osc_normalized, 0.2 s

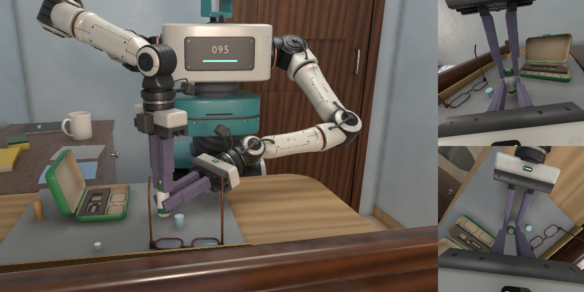R 495 -169 85, 0 1 -100, 82 57 0, 22. L 495 -169 43, 48 -84 -26, -87 -50 0, 26. Base. Camera 1250 -148 401, -95 13 -29, 13 99 0

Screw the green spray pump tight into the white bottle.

[0.000, 0.000, 0.000, 0.000, 0.000, 0.000, 0.39, 0.000, 0.000, 0.000, 0.000, 0.000, 0.000, 0.66, 0.000, 0.000, 0.000]
